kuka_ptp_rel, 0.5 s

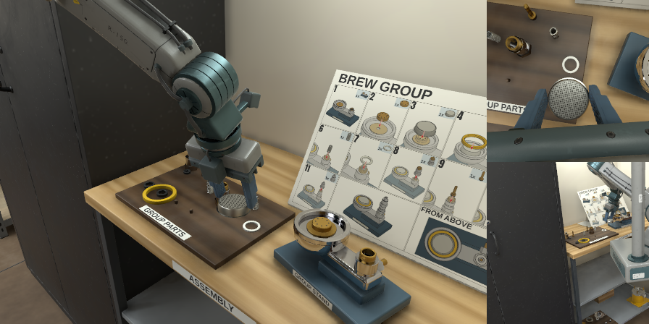R joints -57 51 -64 114 81 55 87, 569 131 109, 24 23 -94, 67 -74 -1, 54. Torso joints 574. Camera 412 -429 468, 26 85 -45, 96 -29 0

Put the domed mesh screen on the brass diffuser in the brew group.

PTP_REL {A1 7.38, A2 4.03, A3 -4.50, A4 -9.56, A5 -2.46, A6 0.98, A7 22.77}
GRIP(48.2)
